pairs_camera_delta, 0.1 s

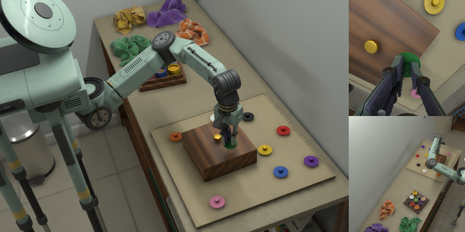R 193 79 1618, 12 75 65, 81 30 -50, 13. Base. Camera 1290, -12 -75 -65

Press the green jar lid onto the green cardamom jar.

position x=-22 y=-33 z=+38 rotation rx=+0.2 ry=-0.3 rz=+0.5 grip=-13
